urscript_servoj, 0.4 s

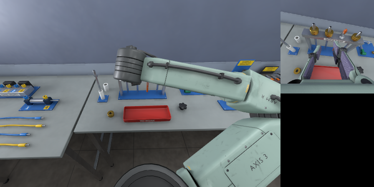R joints 55 106 -56 141 75 -88 -111, 643 135 229, 78 17 -61, 31 -94 14, 36. Torso joints 577. Camera 236 19 511, 70 16 -69, 23 -97 0
servoj([0.9587, 1.8517, -0.9774, 2.4639, 1.3065, -1.5277, -1.9401])
rq_move(178)
set_torso([0.577])

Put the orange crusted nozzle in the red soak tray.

servoj([1.1018, 1.6750, -1.0761, 2.5200, 0.8941, -1.3883, -1.8704])
